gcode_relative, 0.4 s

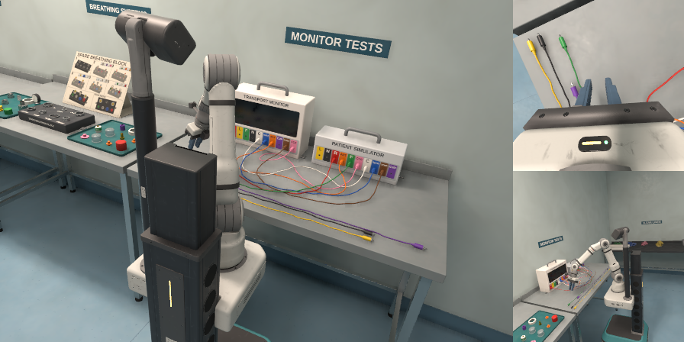R 443 341 906, 13 39 -91, 95 -32 0, 25. Base. Camera -748 -417 1557, 82 32 -47, 40 -91 7

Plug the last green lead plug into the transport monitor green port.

G91 G1 X-29.5 Y84.7 Z-17.6 A-0.2 B-0.1 C10.3 S24.9
